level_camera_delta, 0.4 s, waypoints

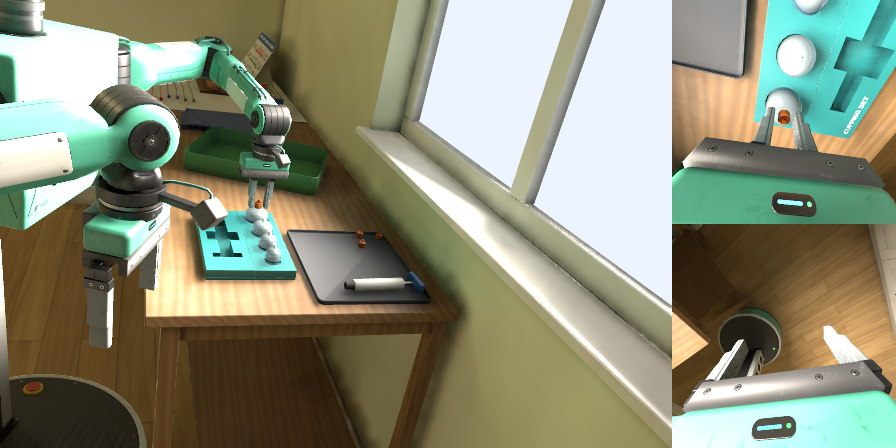R -169 391 555, 0 100 0, -11 0 -99, 110. L -89 563 1301, -1 100 0, -94 -1 -33, 26. Base. Camera 633, 7 41 91, 98 -18 0

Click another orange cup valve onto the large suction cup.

R500500499500500500500 L500487500501500500499 B500500500
